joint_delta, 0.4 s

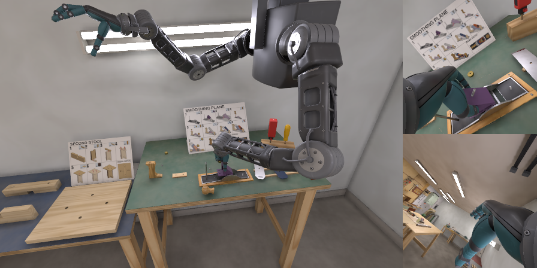R joints 67 -2 -43 79 1 -45 37, 720 126 698, 75 35 -57, 52 24 82, 96, tips 15 -12 123, 21 106 124, 4 106 125, -13 107 122. L joints 5 38 -57 109 50 -53 -43, 249 52 82, -4 4 -100, 1 100 4, 26, tips 15 -18 124, 16 -74 125, 6 -45 63, -10 -43 56. Torso joints 648. Base. Camera 415 791 680, -7 -88 -47, -99 11 -5

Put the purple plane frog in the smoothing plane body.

Rt500500500i500500500m500500500r500500500 L496509504493532525471485t504460486i505541484m500500500r500500500 B500500500
